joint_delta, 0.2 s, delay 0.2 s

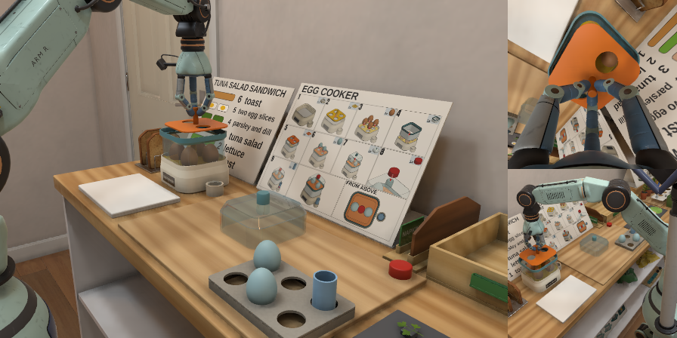R joints -29 35 59 -4 79 24, 531 291 198, 1 0 -100, 100 9 1, 7, tips 0 -12 146, 10 6 146, -10 6 146. Torso joints 280. Base. Camera -43 -716 395, 58 76 -30, 80 -60 0

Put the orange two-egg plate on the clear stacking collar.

R493499521499481509505t500520488i476484481m525485481 B500500500
